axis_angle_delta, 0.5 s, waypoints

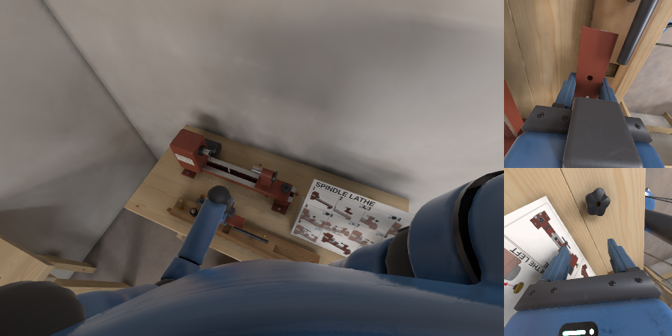R 97 -472 838, -3 19 -98, -72 68 15, 70. L 384 62 830, -1 1 -100, -86 50 1, 44. Base. Camera 97 -9 1718, 50 -7 -86, -14 -99 0

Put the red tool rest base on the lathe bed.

right position: 0.0 0.0 0.0
left position: 7.9 -1.8 5.1; rotation: 0.02 -0.11 0.99 26.0; gripper: 3.4
base: 0.0 0.0 0.0
